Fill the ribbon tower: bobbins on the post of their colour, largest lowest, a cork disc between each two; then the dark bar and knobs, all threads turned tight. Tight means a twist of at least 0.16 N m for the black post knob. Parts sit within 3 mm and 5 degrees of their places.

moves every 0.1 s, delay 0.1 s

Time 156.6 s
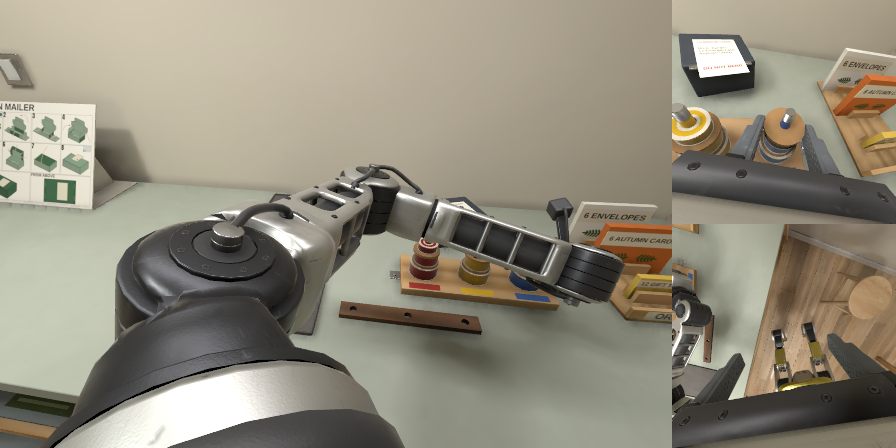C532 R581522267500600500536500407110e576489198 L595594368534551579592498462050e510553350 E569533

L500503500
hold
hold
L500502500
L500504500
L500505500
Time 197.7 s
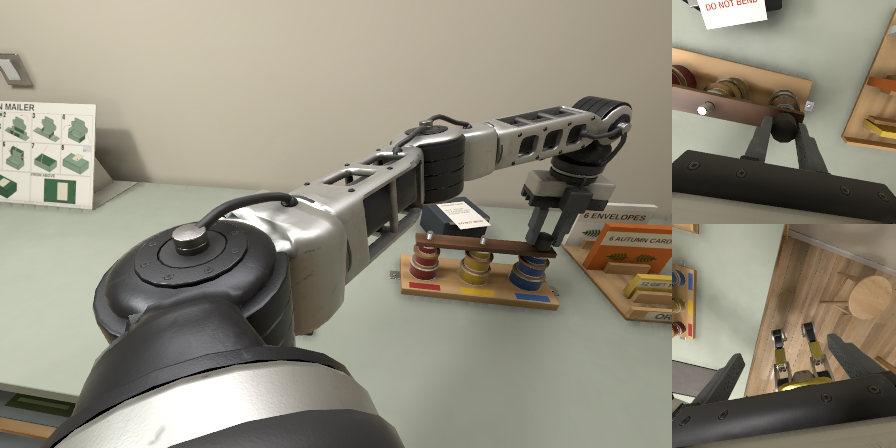C532 R581521267500600500536500407110e576489198 L595585367500600500593500464031e527537343 E569533

L501500501500555500500
L501500501500556500500
L501500501500556500500
L501500501500555500500
L501500501500555500500
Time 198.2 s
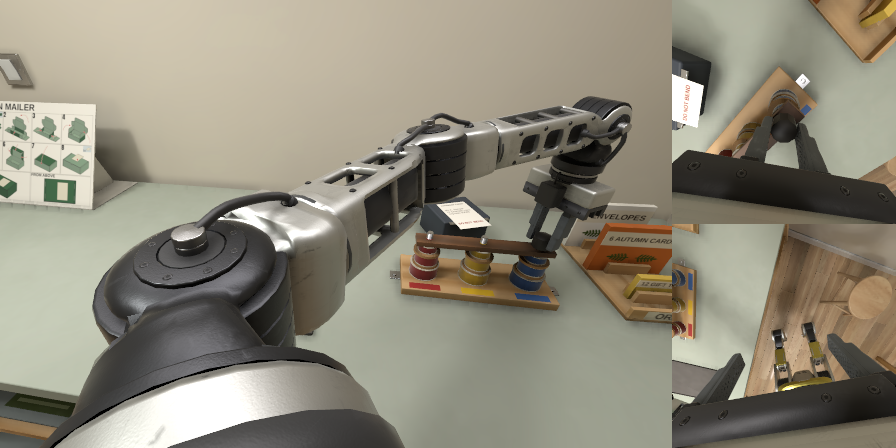C532 R581521267500600500536500407110e576489198 L595585368500600500516500401031e528536342 E569533

L501500501500556500500
L501500500500556500500
L501500500500555500500
L501500500500555500500
L501500500500555500500
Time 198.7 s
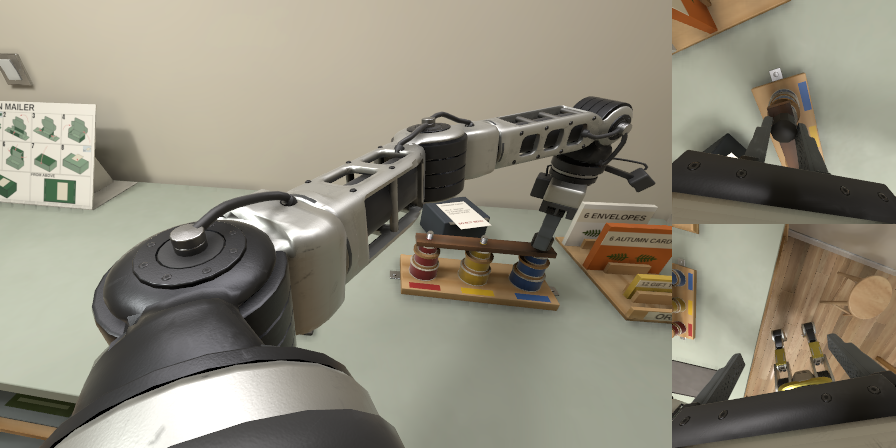C532 R581521267500600500536500407110e576489198 L595585368500600500423500437031e528536342 E569533

L501500500499556500500
L501500500499556500500
L501500500500555500500
L501500500500555500500
L500500500500556500500
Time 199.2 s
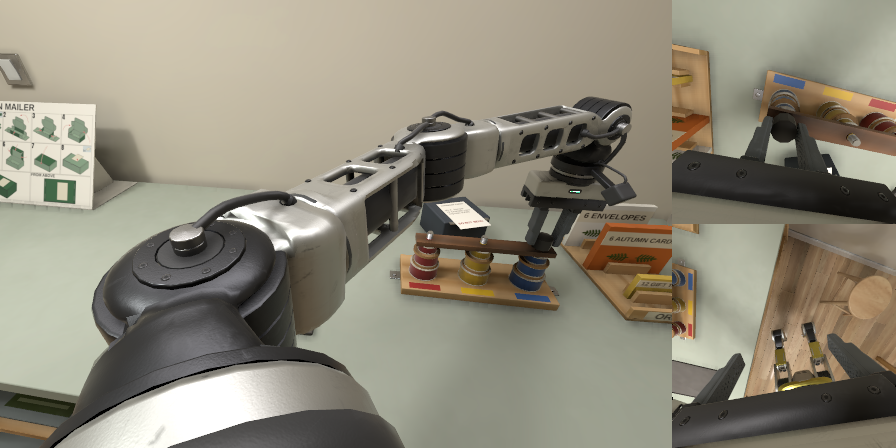C532 R581521267500600500536500407110e576489198 L595585368500600500406500535031e528536342 E569533

L500500500500556500500
L500500500500551500500
L500500500500532500500
hold
L500500500500502500500
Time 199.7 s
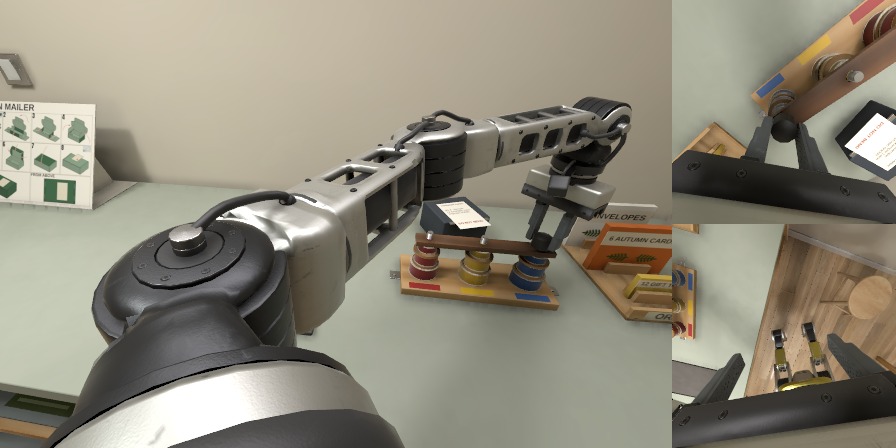C532 R581521267500600500536500407110e576489198 L595585368500600500451500587031e527535342 E569533

hold
hold
L500500500500500500510
L500500500500496500508
L500500500500476500500
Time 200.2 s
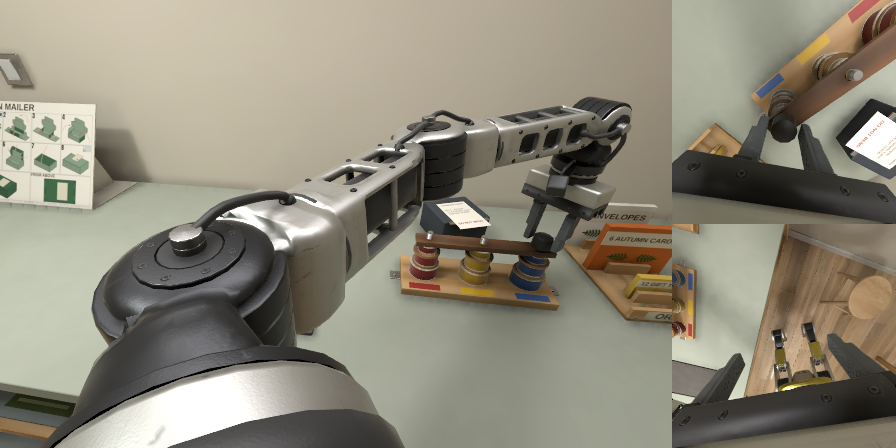C532 R581521267500600500536500407110e576489198 L595585368500600500450500586039e527535342 E569533

L500500500500456500500
L500500500500447500500
L500500500500445500500
L500500500500444500500
L500500500500444500500
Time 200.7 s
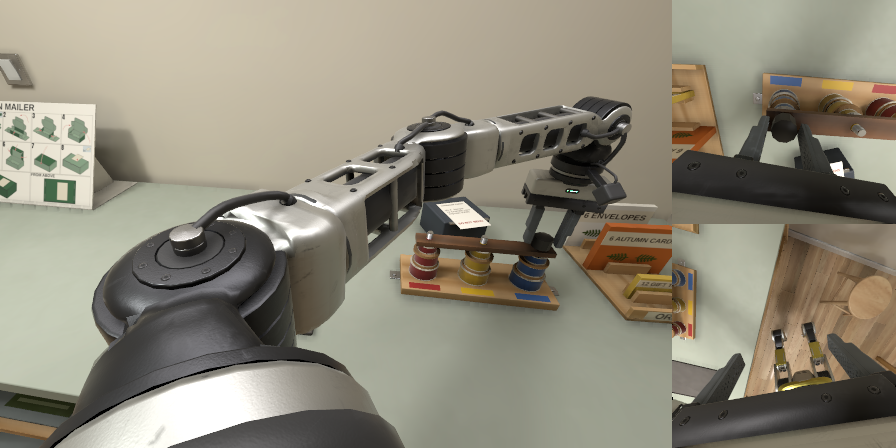C532 R581521267500600500536500407110e576489198 L595585368500600500400500509039e528536342 E569533

L500500500500445500500
L500500500500445500500
L500500500500445500500
L500500500500445500500
L500500500500445500500
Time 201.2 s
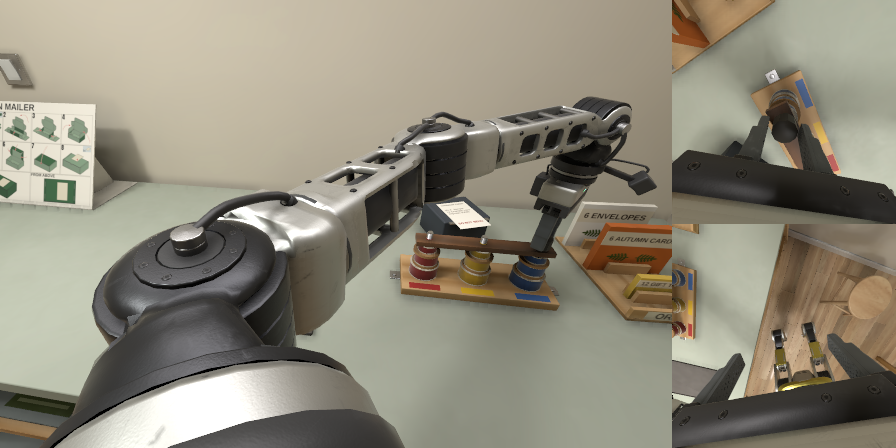C532 R581521267500600500536500407110e576489198 L595585368500600500442500419039e528536342 E569533

L500500500500445500500
L500500500500444500500
L500500500500444500500
L500500500501445500500
L500500500501445500500
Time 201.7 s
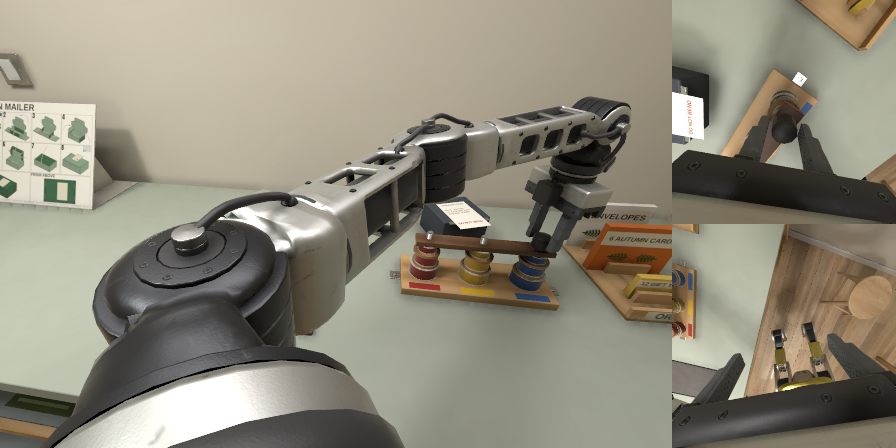C532 R581521267500600500536500407110e576489198 L595585368500600500541500409039e528536342 E569533

L500500500500445500500
L500500500500445500500
L500500500500445500500
L500500500500444500500
L500500500500444500500
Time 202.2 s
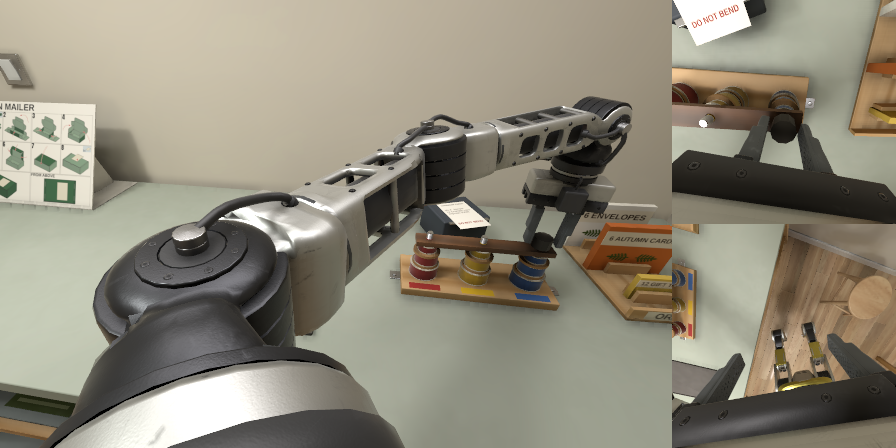C532 R581521267500600500536500407110e576489198 L595585368500600500599500489039e528537342 E569533

L500500499500445500500
L500500500500445500500
L500500501500445500500
L500500500500445500500
L500500499500445500500
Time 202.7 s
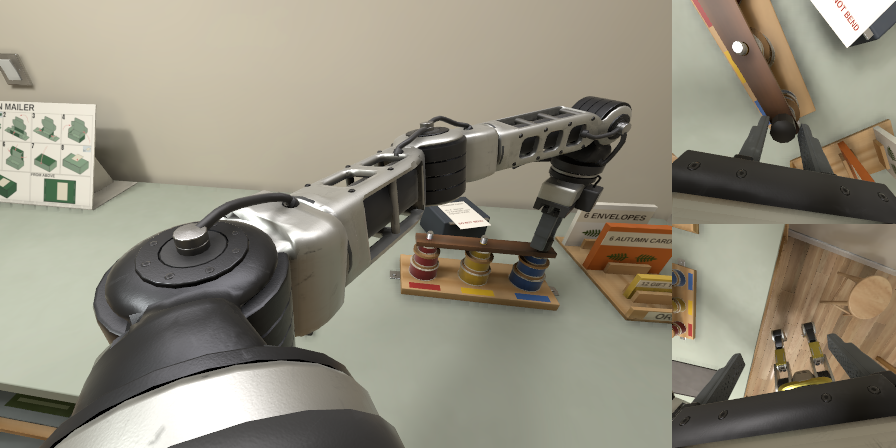C532 R581521267500600500536500407110e576489198 L595585368500600500559500580039e528537342 E569533

L500500500500444500500
L500500500500448500483
L500500500500468500500
L500500500500493500500
L500500500500522500500
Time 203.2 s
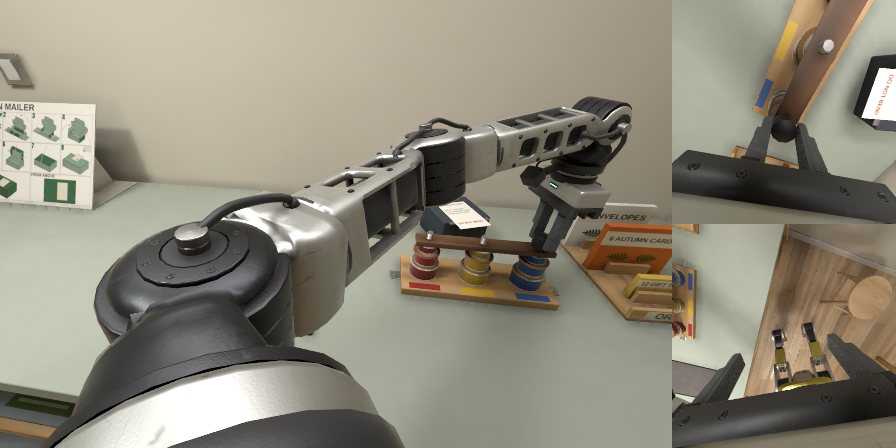C532 R581521267500600500536500407110e576489198 L595585368500600500495500600031e528538342 E569533

L500500500500544500500
L500500500500554500500
L500500501500555500500
L500500501500555500500
L500500501500555500500
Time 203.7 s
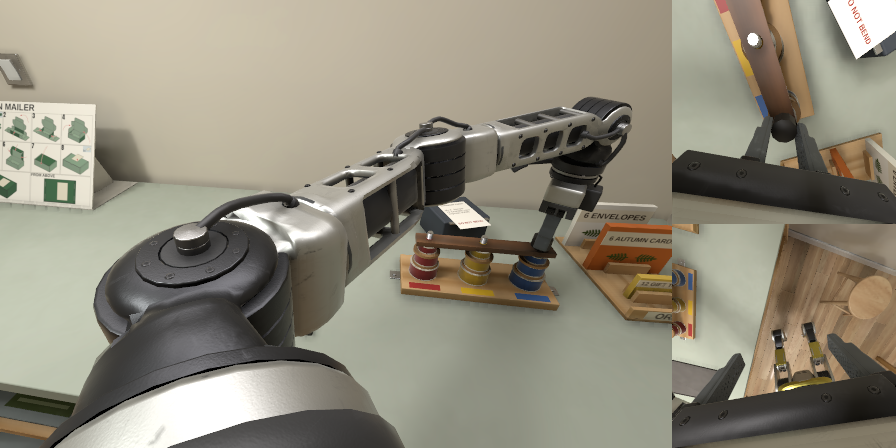C532 R581521267500600500536500407110e576489198 L595585367500600500578500563031e528537342 E569533

L500500501500555500500
L500500501500556500500
L500500501500556500500
L500500501500555500500
L501500501500555500500
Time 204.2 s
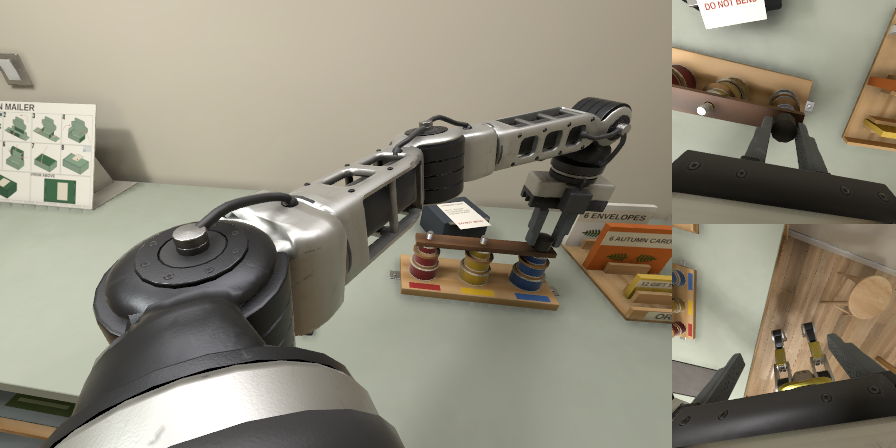C532 R581521267500600500536500407110e576489198 L595585367500600500593500464031e527537343 E569533

L501500501500555500500
L501500501500555500500
L501500501500556500500
L501500501500556500500
L501500501500555499500
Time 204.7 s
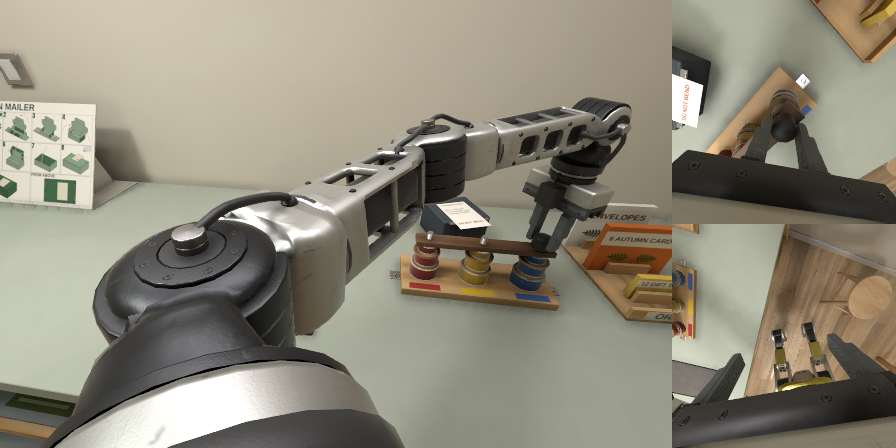C532 R581521267500600500536500407110e576489198 L595585368499600500516500401031e528536342 E569533

L501500501500555499500
L501500500500555500500
L501500500500556500500
L501500500500556500500
L501500500500555500500
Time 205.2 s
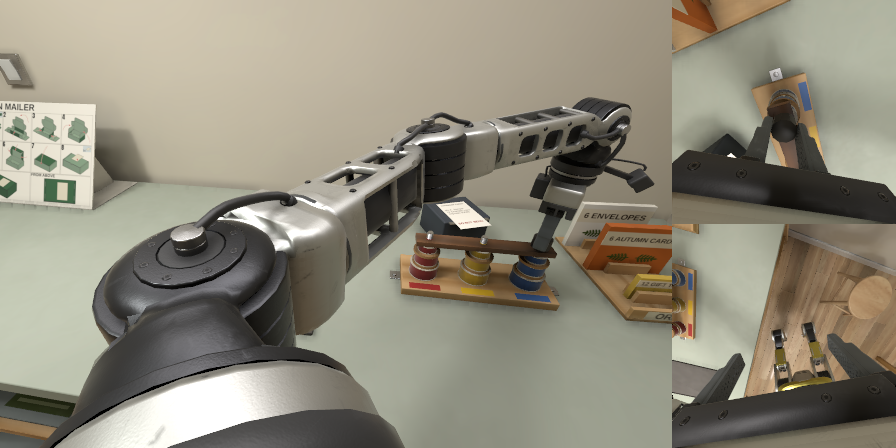C532 R581521267500600500536500407110e576489198 L595585368500600500423500437031e527536342 E569533

L501500500500555500500
L501500500499556500500
L501500500499556500500
L501500500500555500500
L500500500500555500500
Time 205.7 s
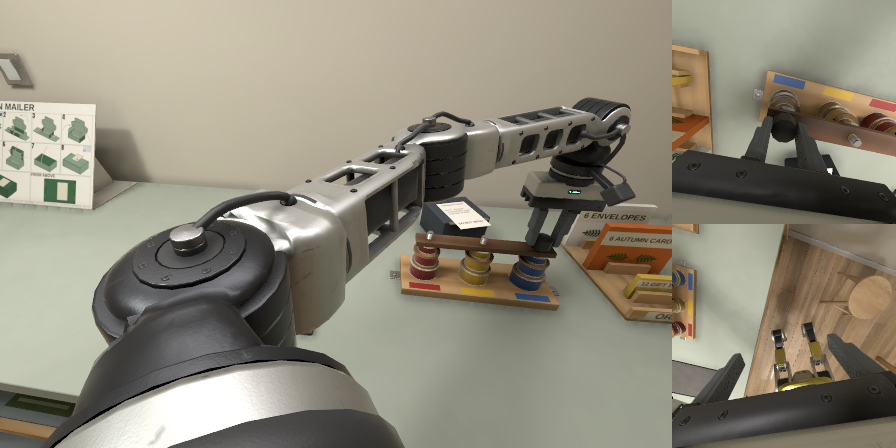C532 R581521267500600500536500407110e576489198 L595585368500600500406500535031e528536342 E569533

L500500500500555500500
L500500500500552500500
L500500500500533500500
hold
hold
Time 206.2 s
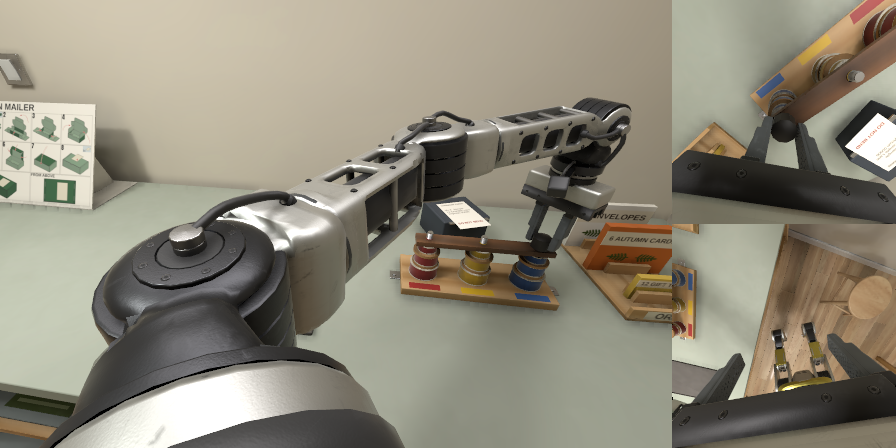C532 R581521267500600500536500407110e576489198 L595586368500600500451500587031e527536342 E569533

hold
L500500500500500500510
L500500500500500500509
hold
hold
L500500500500488500500
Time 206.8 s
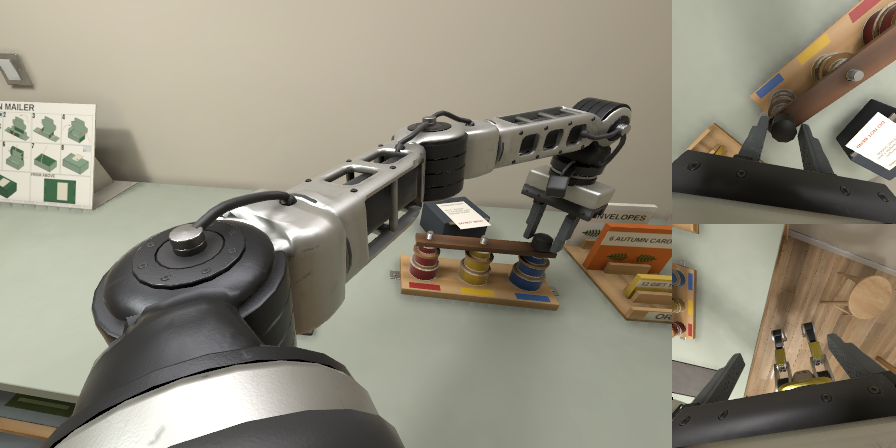C532 R581521267500600500536500407110e576489198 L595585368500600500451500587040e528536342 E569533

L500500500500466500500
L500500500500450500500
L500500500500446500500
L500500500500445500500
L500500500500445500500
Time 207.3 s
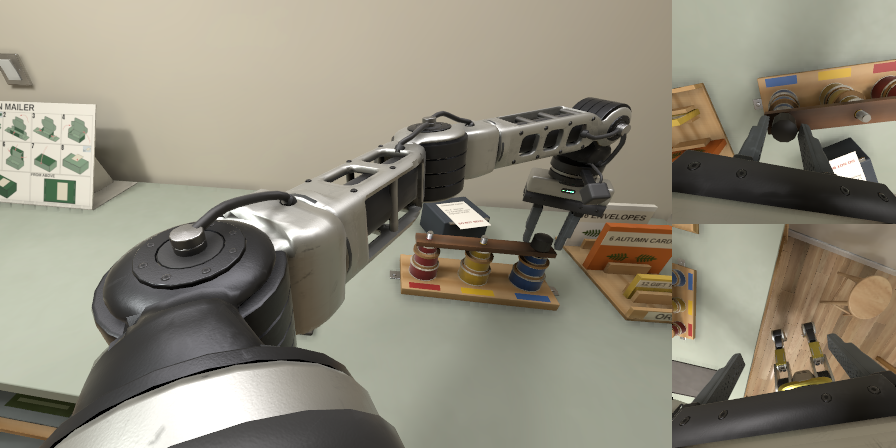C532 R581521267500600500536500407110e576489198 L595585368500600500405500531040e528536342 E569533

L500500500500445500500
L500500500500445500500
L500500500500445500500
L500500500500445500500
L500500500500445500500
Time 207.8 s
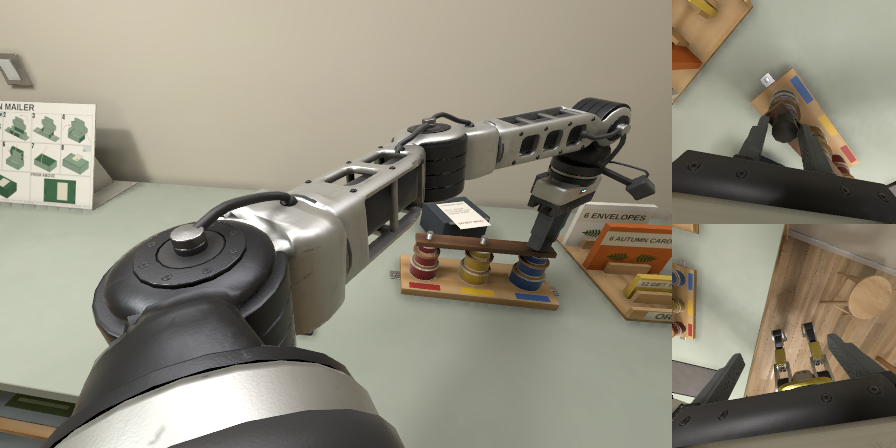C532 R581521267500600500536500407110e576489198 L595585368500600500425500434040e528536342 E569533

L500500500500445500500
L500500500500445500500
L500500500500446500500
L500500500500446500500
L500500500500445500500
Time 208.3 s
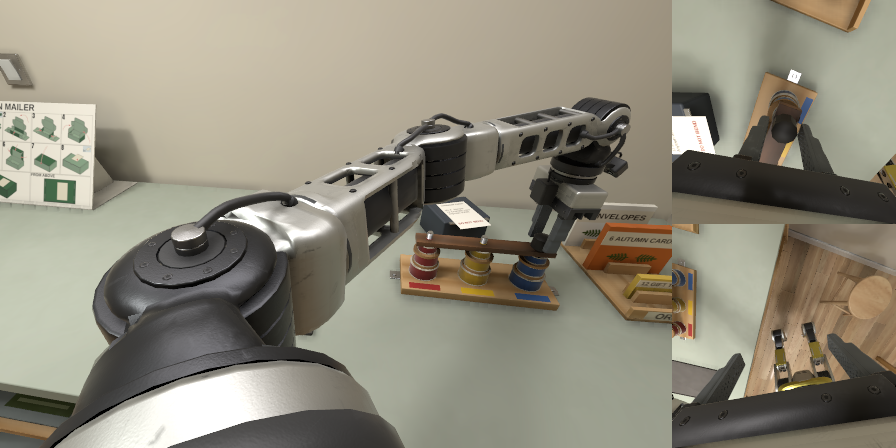C532 R581521267500600500536500407110e576489198 L595585368500600500518500402040e528536342 E569533

L500500500500445500500
L500500500500445501500
L500500500500445501500
L500500500501445500500
L500501500501445500500
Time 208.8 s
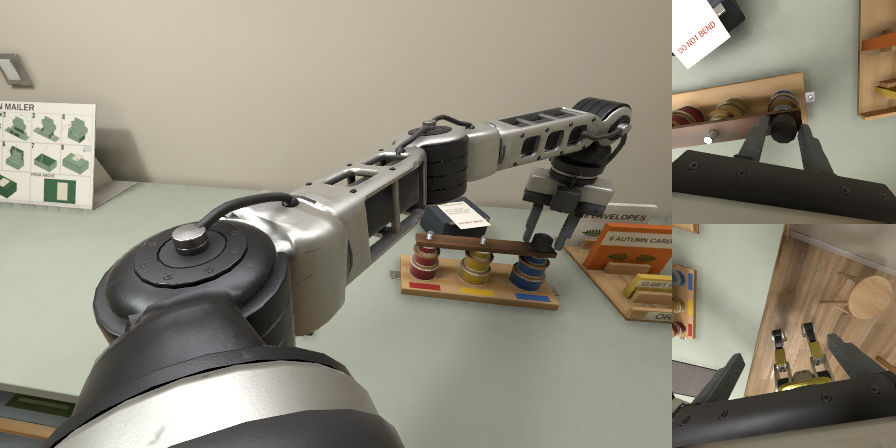C532 R581521267500600500536500407110e576489198 L595585368500600500594500466040e528537342 E569533

L500500500500445500500
L500500500500445500500
L500500500500445500500
L500500500500445500500
L500500500500445500500
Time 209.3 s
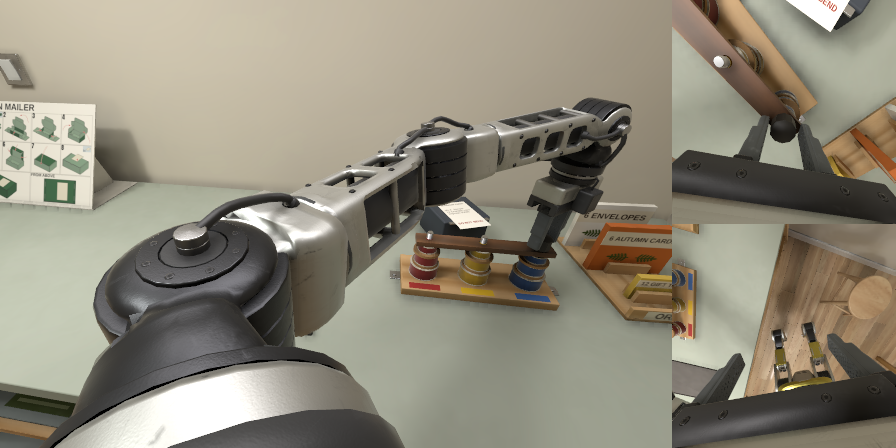C532 R581521267500600500536500407110e576489198 L595585368500600500577500564040e528537342 E569533

L500500500500458500500
L500500500500480500500
hold
hold
L500500499500500500483
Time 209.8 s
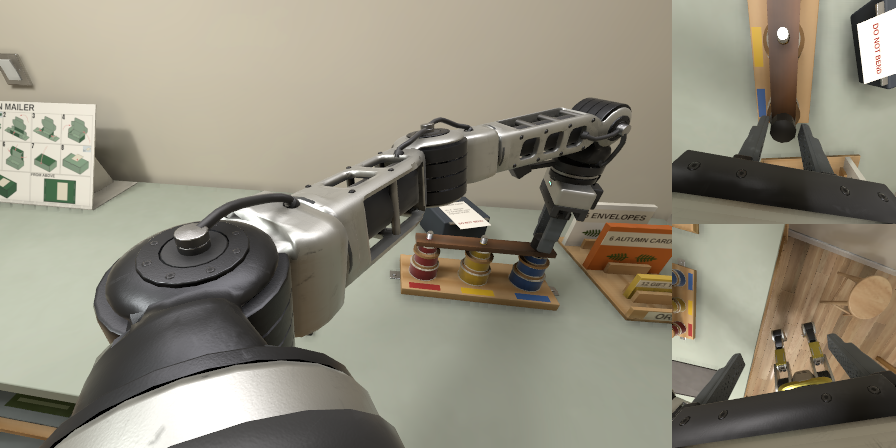C532 R581521267500600500536500407110e576489198 L595586368500600500538500593040e528537342 E569533

hold
L500500501
hold
L500500501500512500500
L500500501500531500500
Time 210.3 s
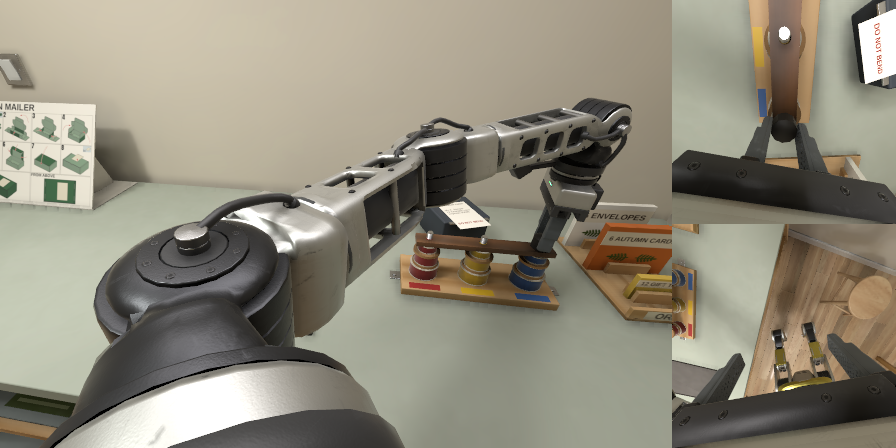C532 R581521267500600500536500407110e576489198 L595586367500600500544500590031e528537342 E569533

L500500501500545500500
L500500501500550500500
L500500501500550500500
L500500501500550500500
L500500501500550500500
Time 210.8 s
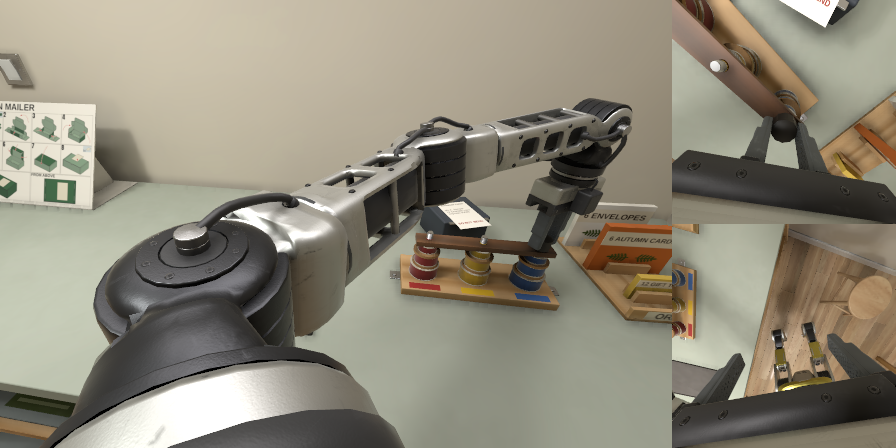C532 R581521267500600500536500407110e576489198 L595586367500600500598500522031e528537342 E569533

L500500501500551500500
L501500501500551500500
L501500501500550500500
L501500501500550500500
L501500501500551500500
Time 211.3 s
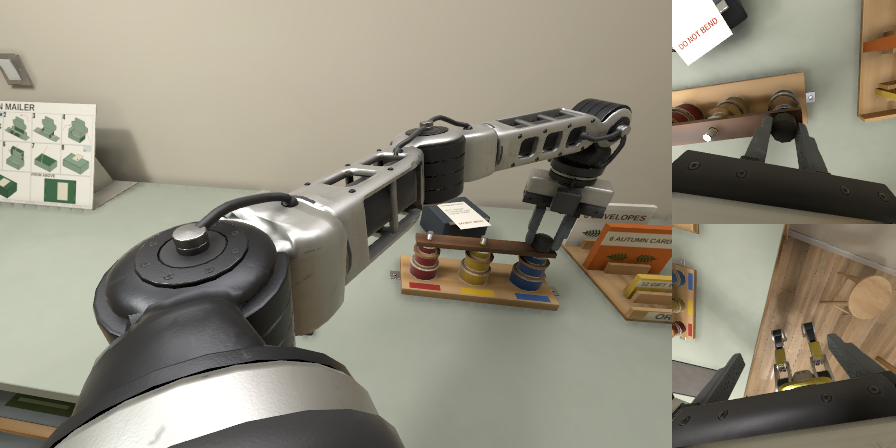C532 R581521267500600500536500407110e576489198 L595586367500600500575500434031e528537342 E569533

L501500501500551500500
L501500501500550500500
L501500501500550500500
L501500501500550500500
L501500501500551500500
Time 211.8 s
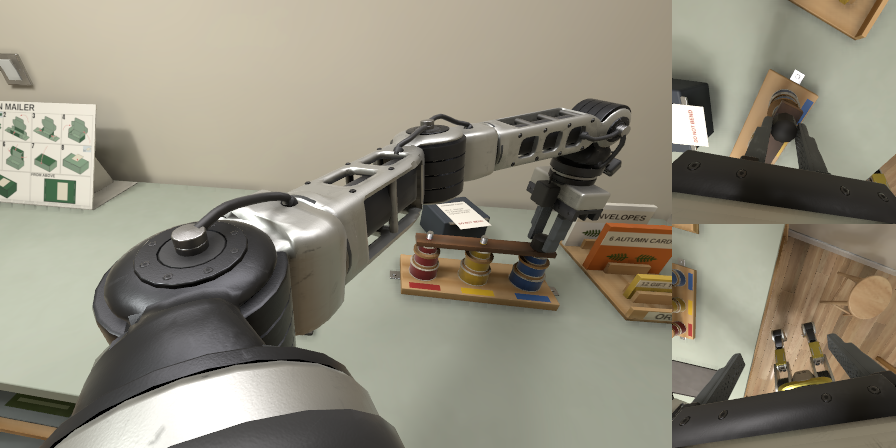C532 R581521267500600500536500407110e576489198 L595586368500600500491500400031e528536342 E569533

L501500500500551500500
L501500500500550500500
L501500500500551500500
L501500500500540500500
L500500501500520500500
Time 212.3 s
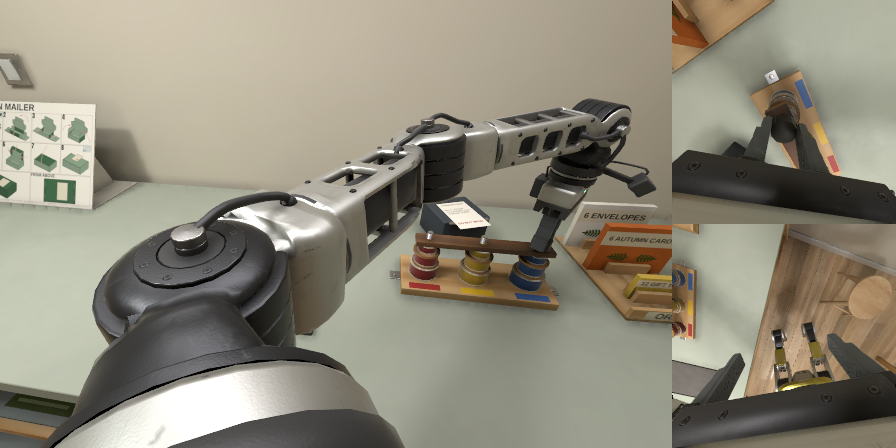C532 R581521267500600500536500407110e576489198 L595586368500600500418500442032e527536343 E569533

hold
hold
L501500501500500500510
hold
L500500500
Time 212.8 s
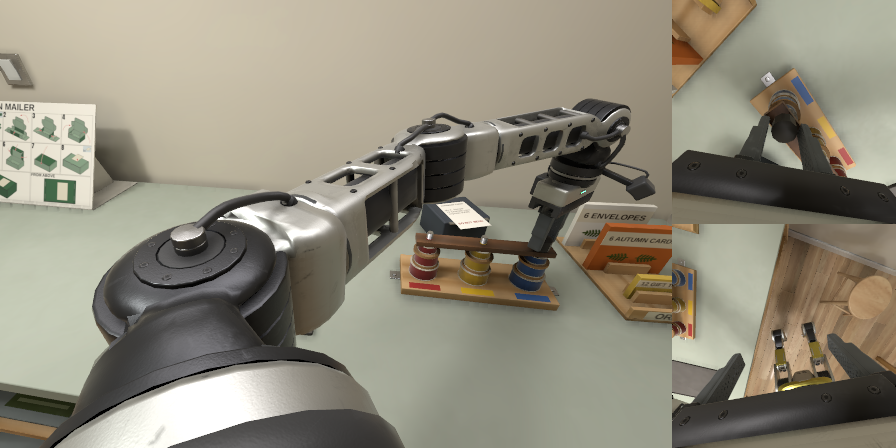C532 R581521267500600500536500407110e576489198 L595586368500600500415500447041e528536342 E569533

hold
L499497500
L498485501500499500500
L495472503500496500500
L486472507500490500500
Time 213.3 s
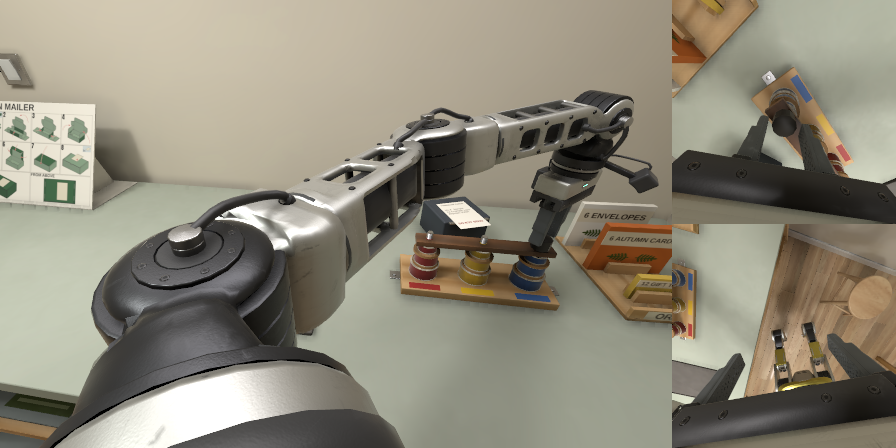C532 R581521267500600500536500407110e576489198 L594579368500600500417500445041e527533343 E569533

L477479512500484500500
L471487515500482500500
L470490514500481500500
L469493514500481500500
L469495514500481500504
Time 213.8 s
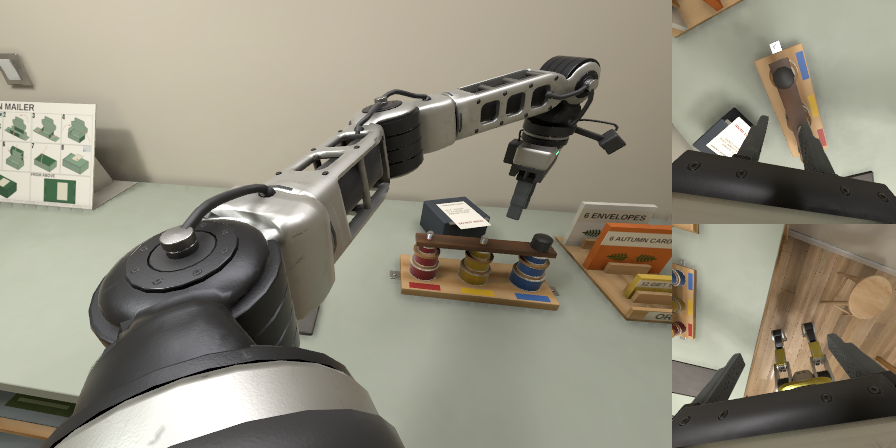C532 R581521267500600500536500407110e576489198 L579572376500600501439501420041e512531351 E569533

L468496513499481500500
L468497513499481501500
L467498513500482501500
L467499512500482500500
L467500512500481500500
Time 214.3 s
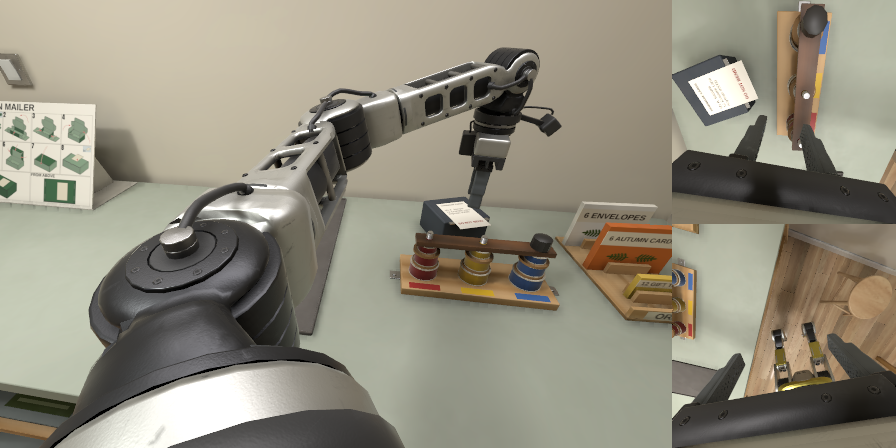C532 R581521267500600500536500407110e576489198 L561570383500600500471500404045e496532357 E569533

L467500513500481500500
L466500513500481500500
L465501513500481500493
L465502513500482500500
L465503513500482500500
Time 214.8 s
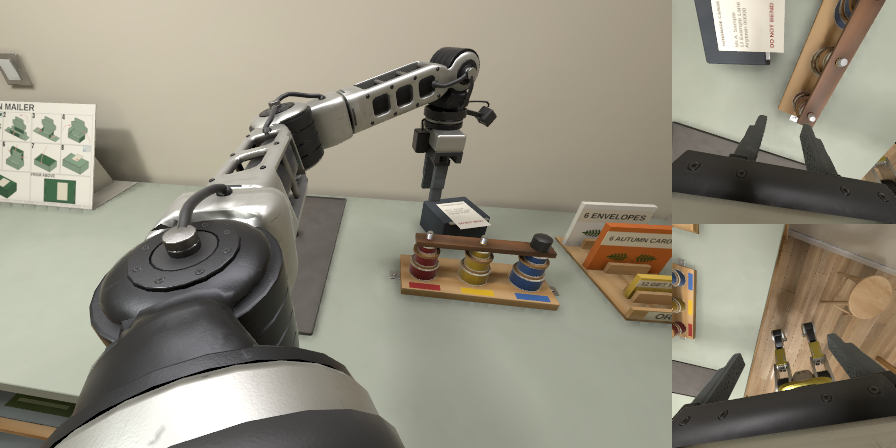C532 R581521267500600500536500407110e576489198 L542571390500600501507500400038e480534358 E569533

L464505514500481500500
L463508514499481501500
L461510514499481501500
L460511514500481500500
L459514515501482500500
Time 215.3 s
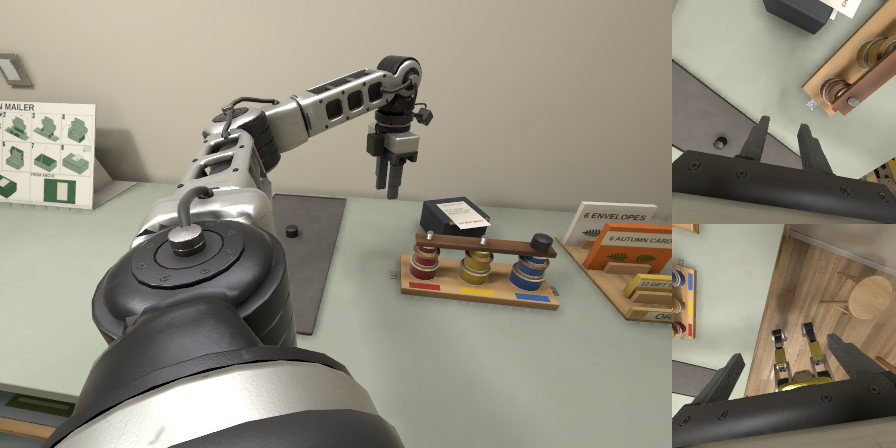C532 R581521267500600500536500407110e576489198 L522575398500600500542500409038e464535356 E569533

L458516516500482500500
L456519516500481500500
L455521516500481500500
L455524516500482500500
L455525516500483500500e481502492
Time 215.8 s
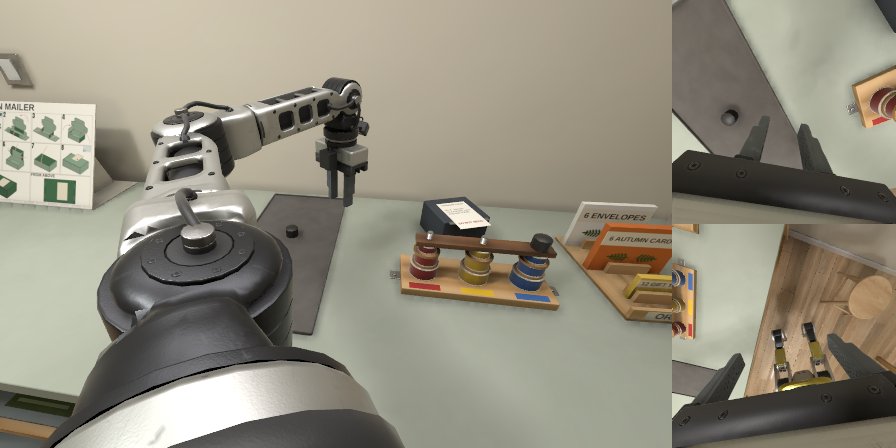C532 R581521267500600500536500407110e576489198 L498586407500600500571500430038e451535352 E569533

L455527516500483500500e484502493
L456528516500484500500e488501494
L458528515500486500500e492500496
L463525513501488500500e496501498
L478515508501492501500
